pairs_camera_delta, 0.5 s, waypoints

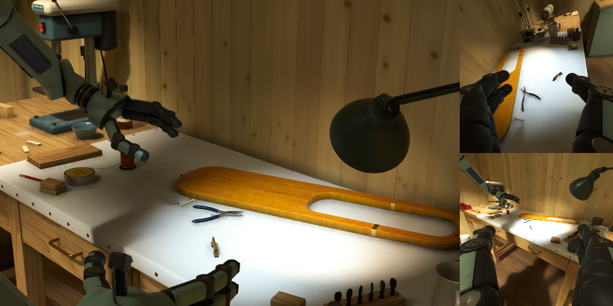R -89 154 871, 20 -24 95, 98 11 -18, 152, tips 0 -92 177, 15 90 178, -15 90 178. L -164 -32 1513, 85 50 -18, -44 48 -76, 108, tips 0 69 177, 15 -62 178, -15 -62 178. Camera 664, 1 -95 -32

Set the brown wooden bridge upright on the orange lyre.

R: position x=+0 y=+0 z=+0 | L: position x=+32 y=+44 z=-22 rotation rx=+20.2 ry=+2.1 rz=+8.1 grip=-36 thumb thumb_x=+0 thumb_y=-16 thumb_z=+0 index index_x=+0 index_y=+22 index_z=-10 middle middle_x=+0 middle_y=+22 middle_z=-10
